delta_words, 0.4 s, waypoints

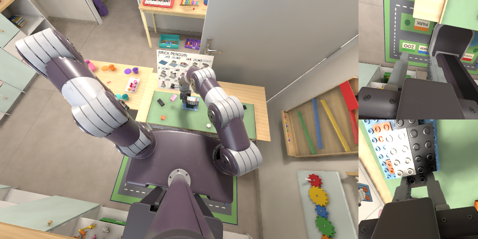R 43 820 484, 5 100 -2, -19 0 -98, 30. L -334 690 294, 0 100 0, 99 0 -17, 36. Base. Camera 898, 0 93 36, 100 0 0

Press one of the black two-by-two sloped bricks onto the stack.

R down 7 near 1 tipaway 0 close 30 L right 0
